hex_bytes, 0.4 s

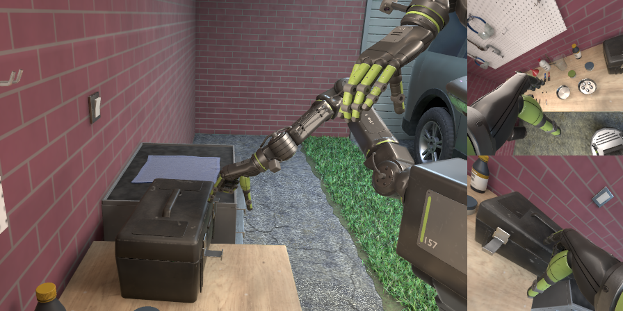R -4 502 1081, -24 97 1, -97 -24 4, 70, tips 16 -21 120, 22 93 128, 6 36 72, -10 34 63, -21 38 54. L 236 141 681, 0 100 0, 90 0 43, 96, tips 15 12 123, 21 -106 124, 4 -106 125, -13 -107 122, -28 -104 102. Camera 701, 1 32 95, 100 -3 0

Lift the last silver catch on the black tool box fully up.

45DA0085776F80180943A8008008008008008008008008008008008008008008007FB800800800800800000800800800800800800800800800800800800800800800
